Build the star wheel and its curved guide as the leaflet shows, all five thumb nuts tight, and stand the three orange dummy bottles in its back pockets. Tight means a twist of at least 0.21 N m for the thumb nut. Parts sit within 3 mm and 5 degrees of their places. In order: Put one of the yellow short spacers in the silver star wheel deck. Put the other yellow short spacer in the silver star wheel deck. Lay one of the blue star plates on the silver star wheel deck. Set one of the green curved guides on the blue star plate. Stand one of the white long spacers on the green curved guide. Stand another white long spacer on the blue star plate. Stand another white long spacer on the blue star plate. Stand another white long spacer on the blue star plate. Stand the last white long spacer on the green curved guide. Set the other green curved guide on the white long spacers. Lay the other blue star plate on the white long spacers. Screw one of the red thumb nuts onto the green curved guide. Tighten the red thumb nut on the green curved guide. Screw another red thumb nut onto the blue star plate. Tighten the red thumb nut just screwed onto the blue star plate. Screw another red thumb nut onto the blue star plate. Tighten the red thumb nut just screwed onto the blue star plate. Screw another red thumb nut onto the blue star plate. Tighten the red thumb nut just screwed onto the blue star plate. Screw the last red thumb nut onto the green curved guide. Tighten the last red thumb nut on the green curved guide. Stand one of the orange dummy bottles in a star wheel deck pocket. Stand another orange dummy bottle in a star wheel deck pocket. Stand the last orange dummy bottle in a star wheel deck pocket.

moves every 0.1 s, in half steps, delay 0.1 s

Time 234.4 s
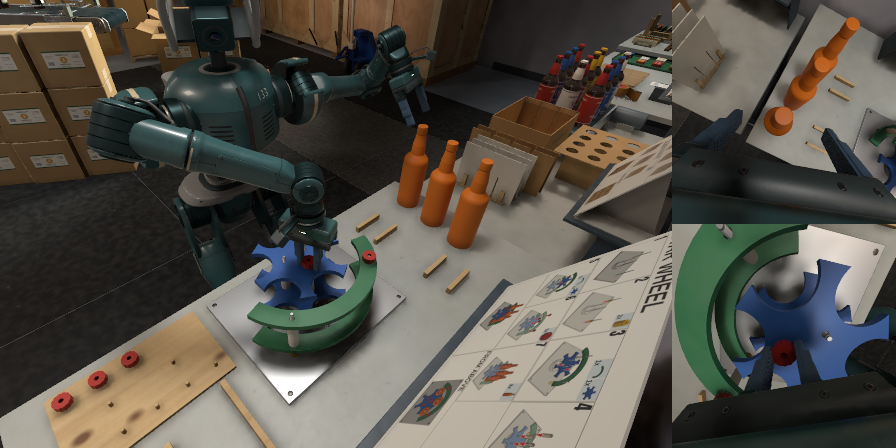C541 R491647384500600500411500546029e421566376 L565609495545585473449500414110e532610567

R500502498500606502500
R500502498500582502500
R498502498500540502500
hold
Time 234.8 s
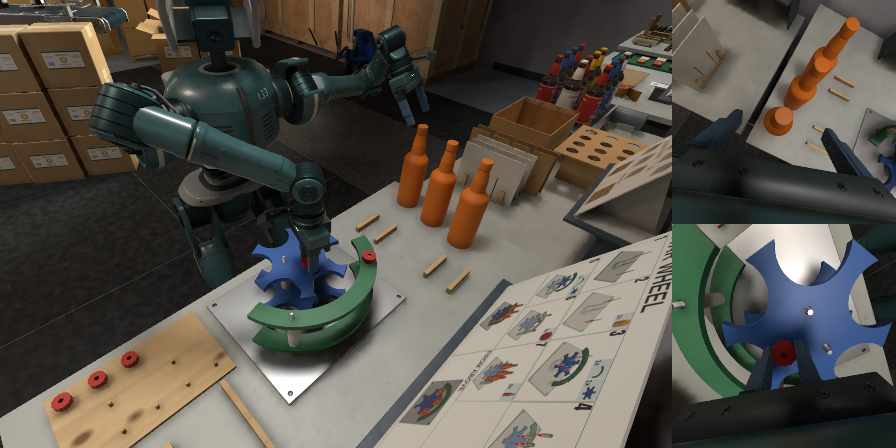C541 R491647384500600500454500589029e422562379 L565609495545585473449500414110e532610567

hold
R500502498500500502510
R500502498500500502509
hold
